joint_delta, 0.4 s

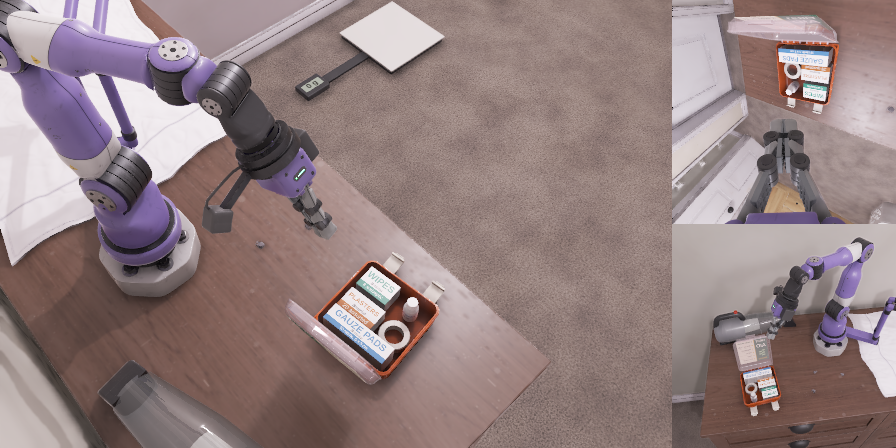R joints 31 -19 114 3 57 -73, 253 -160 255, 40 -27 -88, -54 70 -46, 0. Camera 192 -551 861, 11 54 -84, 98 -20 0

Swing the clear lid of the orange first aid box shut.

R629522575540331142500
